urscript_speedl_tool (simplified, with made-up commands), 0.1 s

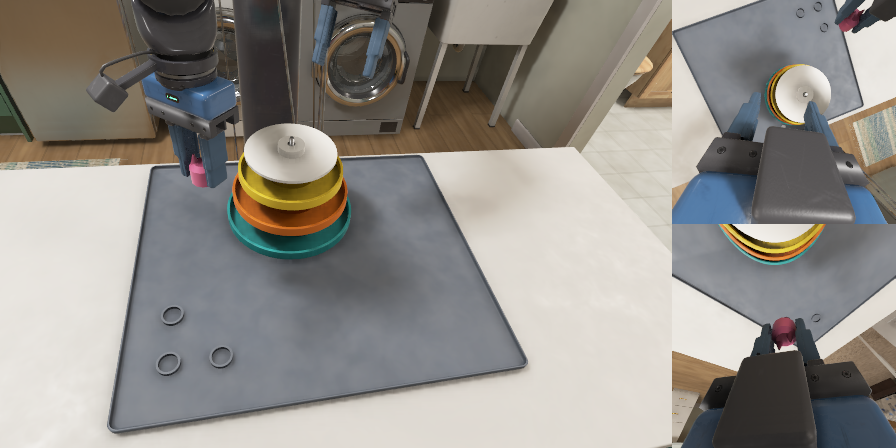R -137 355 406, 2 100 -8, 87 -6 -49, 33. L 38 266 554, -17 86 -47, -94 0 34, 64. Base. Camera 567, 7 73 67, 100 -10 0

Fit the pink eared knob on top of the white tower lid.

right: speedl(in_tool([0.190, 0.062, -0.119, -0.21, -0.05, -0.61]), a=5)
right: rq_move(254)
left: speedl(in_tool([-0.142, -0.206, -0.023, 0.00, 0.00, 0.00]), a=5)
left: rq_move(5)
set_base([0.000, 0.000, 0.00])
